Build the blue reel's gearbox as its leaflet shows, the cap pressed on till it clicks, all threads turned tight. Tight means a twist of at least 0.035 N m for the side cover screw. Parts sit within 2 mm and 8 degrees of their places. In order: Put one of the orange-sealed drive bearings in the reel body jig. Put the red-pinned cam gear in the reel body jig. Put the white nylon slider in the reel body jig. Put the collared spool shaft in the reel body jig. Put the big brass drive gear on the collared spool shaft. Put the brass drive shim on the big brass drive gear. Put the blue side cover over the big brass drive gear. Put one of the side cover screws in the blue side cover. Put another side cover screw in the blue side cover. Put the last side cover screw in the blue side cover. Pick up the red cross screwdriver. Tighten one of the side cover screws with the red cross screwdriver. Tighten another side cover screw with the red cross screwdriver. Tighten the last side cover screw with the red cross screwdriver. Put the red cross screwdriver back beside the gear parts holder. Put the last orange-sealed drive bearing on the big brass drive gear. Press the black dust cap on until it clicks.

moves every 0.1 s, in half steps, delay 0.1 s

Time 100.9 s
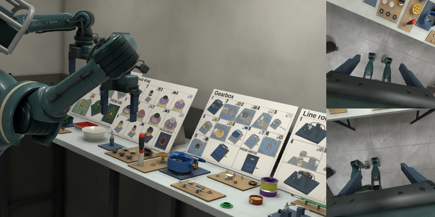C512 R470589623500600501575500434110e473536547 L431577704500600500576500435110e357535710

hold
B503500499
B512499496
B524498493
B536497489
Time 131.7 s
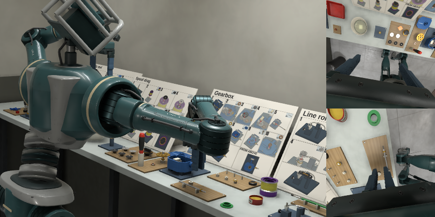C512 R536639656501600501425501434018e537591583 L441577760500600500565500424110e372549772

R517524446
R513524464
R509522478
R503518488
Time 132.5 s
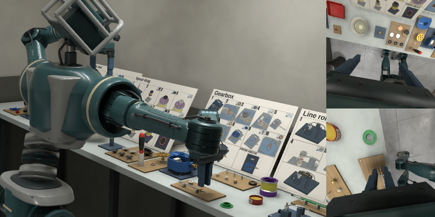C512 R540647644501600500425501434018e529587569 L441577760500600500565500424110e372549772

R502508501
R501516503
R501524503
R502526501
R500520500
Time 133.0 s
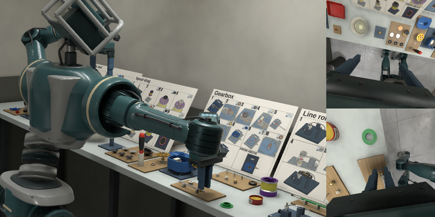C512 R540650644501600500425501434018e529588570 L441577760500600500565500424110e372549772

R500512500
R499506502
hold
hold
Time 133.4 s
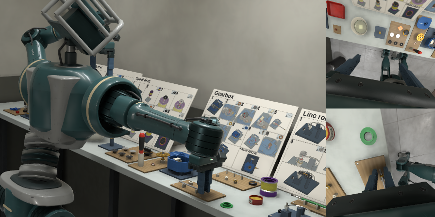C512 R540653644501600500425501434018e530589570 L441577760500600500565500424110e372549772

R501500498500500500482
hold
R500500500
hold
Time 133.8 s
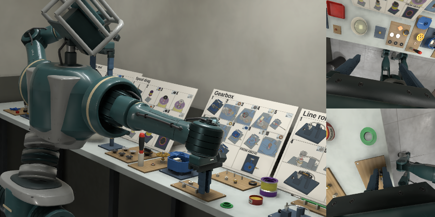C512 R540653644501600500425501434007e529589570 L441577760500600500565500424110e372549772

hold
hold
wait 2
R500484500
R503468504
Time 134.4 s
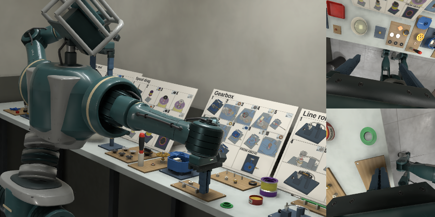C512 R540653644501600500425501434004e529589570 L441577760500600500565500424110e372549772

R515462520
R527466540
R543474558e537512558
R552484572
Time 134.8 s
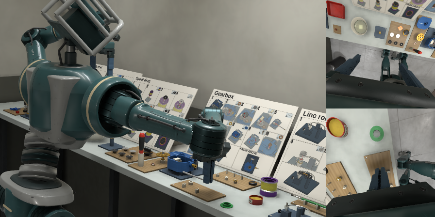C512 R544646650501600500425501434004e532590574 L441577760500600500565500424110e372549772

R549494568
R539502557
R529508541
R520514527
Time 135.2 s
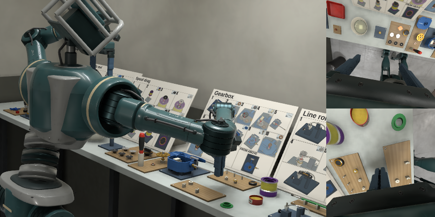C512 R554645663500600500425500434004e540593589 L441577760500600501565500424110e372550772

R510514516
R504512506
R502506501
hold
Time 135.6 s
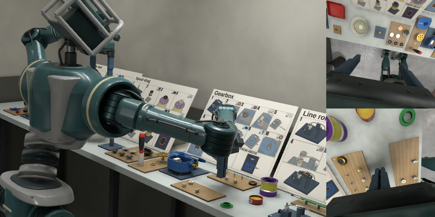C512 R556647666501600500425501434004e541595593 L441577760500600500565500424110e372549772

hold
R499500502
R498500504502500501500
R498500504503500504500
R496500505503500504500
